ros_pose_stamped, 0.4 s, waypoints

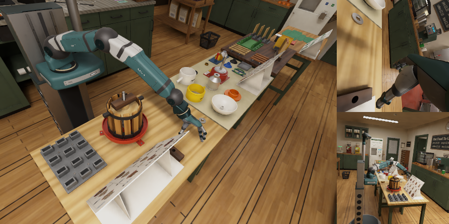R 795 211 913, 24 -29 -93, 72 69 -3, 96, tips 15 -12 123, 22 106 124, 4 106 125. Base. Camera 969 -293 1585, -39 59 -71, 75 65 13
pose: {position: {x: 0.7954, y: 0.2113, z: 0.9128}, orientation: {x: 0.381, y: 0.904, z: -0.089, w: 0.170}}
gripper: {position: 0.0960}
thumb: {thumb_x: 0.0151, thumb_y: -0.0122, thumb_z: 0.1230}
index: {index_x: 0.0216, index_y: 0.1057, index_z: 0.1242}
middle: {middle_x: 0.0044, middle_y: 0.1062, middle_z: 0.1254}
base: {forward: 0.0000, left: 0.0000, turn_left: 0.000}

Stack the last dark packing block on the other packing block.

pose: {position: {x: 0.7958, y: 0.2115, z: 0.8481}, orientation: {x: 0.381, y: 0.904, z: -0.087, w: 0.171}}
thumb: {thumb_x: 0.0153, thumb_y: -0.0118, thumb_z: 0.1225}
index: {index_x: 0.0215, index_y: 0.1057, index_z: 0.1245}
middle: {middle_x: 0.0044, middle_y: 0.1064, middle_z: 0.1254}
base: {forward: 0.0003, left: 0.0000, turn_left: 0.000}
